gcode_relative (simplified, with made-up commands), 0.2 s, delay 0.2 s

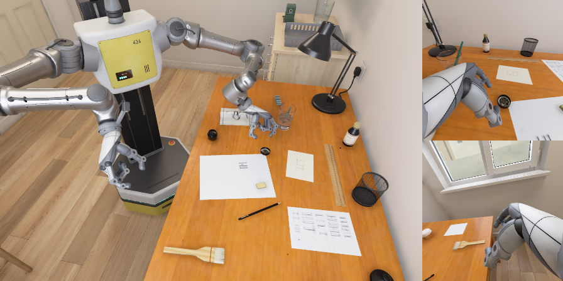R 666 -201 214, 59 39 -70, 54 -84 -1, 34, tips 14 16 125, 16 86 127, 7 47 80, -11 43 71. L 630 345 57, 53 -23 -82, -37 -93 2, 32, tips 14 -17 124, 16 -84 125, 7 -47 80, -11 -43 71. Camera 1162 -257 801, -60 38 -70, 54 84 -1

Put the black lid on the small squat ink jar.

T1 G91 G1 X0.1 Y0.1 Z0.0
T2 G91 G1 X9.1 Y-2.6 Z-15.8 A0.4 B0.0 C0.0 S32.1
